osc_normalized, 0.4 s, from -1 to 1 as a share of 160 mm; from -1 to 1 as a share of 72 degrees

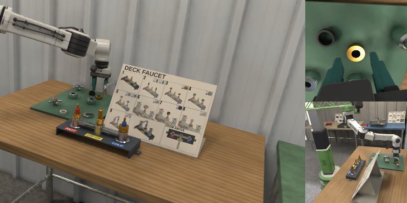R 841 -349 64, 0 0 -100, -3 -100 0, 48. Base. Camera -639 -658 606, 94 2 -35, 7 -99 14

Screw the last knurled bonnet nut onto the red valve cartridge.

[0.008, -0.002, -0.178, 0.000, 0.000, 0.000, -0.02, 0.000, 0.000, 0.000]
